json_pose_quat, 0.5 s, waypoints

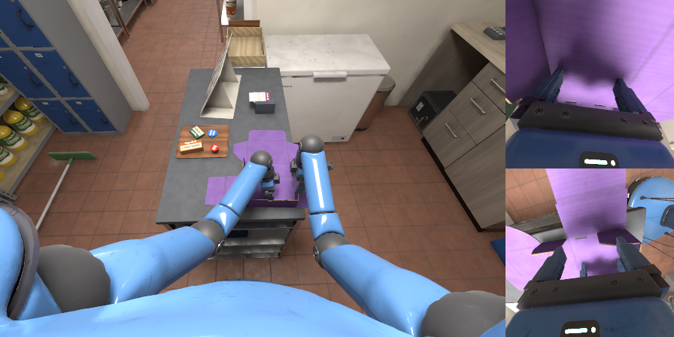R 553 -133 90, 3 1 -100, -100 -9 -3, 94. L 531 -32 18, 1 -24 -97, 100 6 0, 94. Base. Camera 94 8 837, 55 6 -83, 10 -99 0
{"right": {"position": [0.553, -0.133, 0.090], "rotation": [0.013, -0.737, 0.676, -0.008], "gripper": 0.094}, "left": {"position": [0.531, -0.032, 0.018], "rotation": [0.087, 0.681, 0.722, -0.082], "gripper": 0.094}, "base": [0.000, 0.000, 0.000]}

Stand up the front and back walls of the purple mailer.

{"right": {"position": [0.625, -0.128, 0.096], "rotation": [0.009, -0.737, 0.676, -0.003]}, "left": {"position": [0.529, -0.031, 0.000], "rotation": [0.084, 0.682, 0.722, -0.085]}}
